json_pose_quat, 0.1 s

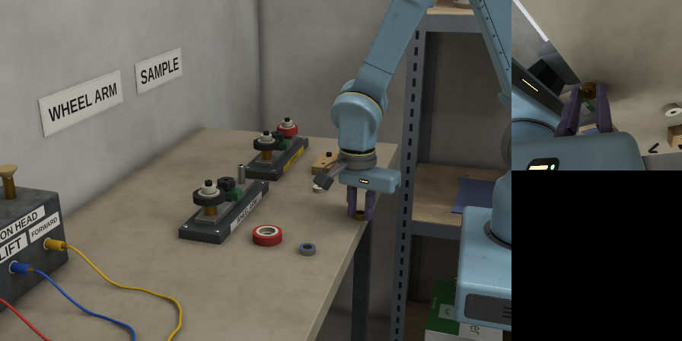R 372 111 865, 0 1 -100, 97 -25 0, 22. Camera 190 1119 1337, 33 -87 -36, -94 -34 -3
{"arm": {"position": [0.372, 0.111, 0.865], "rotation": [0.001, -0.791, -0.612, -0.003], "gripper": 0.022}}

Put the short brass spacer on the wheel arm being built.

{"arm": {"position": [0.373, 0.111, 0.871], "gripper": 0.000}}
